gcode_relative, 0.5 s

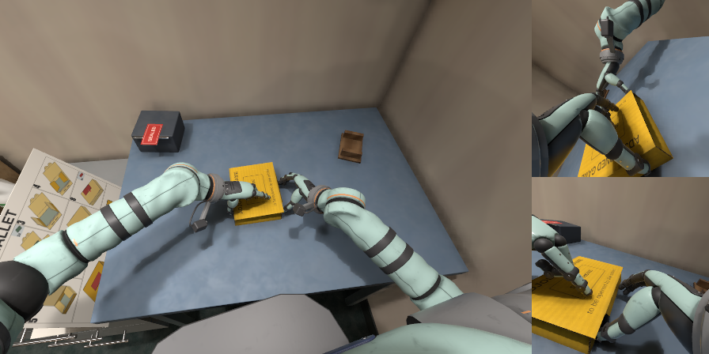R 423 -183 808, 22 50 -84, 96 -26 9, 70, tips 12 -1 105, 18 81 105, 4 80 105. L 416 -89 819, 2 -25 -97, -4 97 -25, 62, tips 14 12 102, 13 -89 104, 5 -37 62. Base. Head -17 50. Camera 113 -23 1390, 54 -19 -82, -29 -96 3

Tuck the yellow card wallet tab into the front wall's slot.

T1 G91 G1 X0.0 Y0.0 Z0.0 A0.0 B0.0 C0.0 S69.0
T2 G91 G1 X0.0 Y0.0 Z0.0 A0.0 B0.0 C0.0 S46.4
T2 M100 (thumb) -0.4 -1.0 -0.1
